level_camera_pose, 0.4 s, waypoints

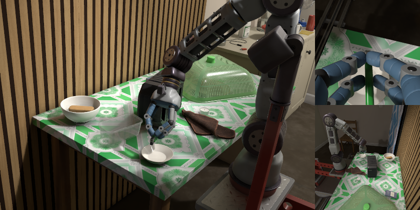R 39 563 967, -23 79 -57, -93 0 37, 0, tips 18 -8 146, 18 5 146, -18 13 147, -18 -10 147. Base. Camera 1413, 3 43 90, 100 -8 0
R510641492477579443407500537000t500500500i500500500m500500500r500500500 B500500500

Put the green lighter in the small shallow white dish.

R512645490478579443407500536000t500503500i500497499m500493498r500507497
